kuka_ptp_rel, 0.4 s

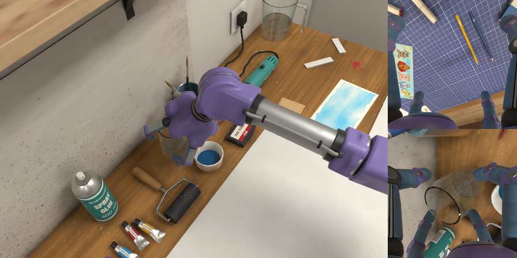R joints 36 18 60 35 -75 -114, 812 -461 838, 54 -8 -84, -48 79 -38, 104, tips 0 -62 179, 62 0 179, 0 62 179, -62 0 179. L joints 49 0 55 47 -131 138, 736 258 892, 0 0 -100, 0 -100 0, 195, tips 0 110 179, 110 0 179, 0 -110 179, -110 0 179. Camera 528 -40 1508, 28 -54 -79, -93 -37 -8

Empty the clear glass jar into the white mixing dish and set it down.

R: PTP_REL {A1 0.13, A2 -0.22, A3 -1.60, A4 -0.67, A5 1.77, A6 -0.92}
R: GRIP(67.6)
R: SET_thumb({thumb_x 0.0, thumb_y 6.9, thumb_z -0.9})
R: SET_index({index_x -9.5, index_y -0.2, index_z -1.9})
R: SET_middle({middle_x 0.0, middle_y -9.0, middle_z -1.9})
R: SET_ring({ring_x 9.1, ring_y 0.0, ring_z -1.9})
L: PTP_REL {A1 0.02, A2 0.00, A3 -0.06, A4 -0.02, A5 0.04, A6 -0.03}
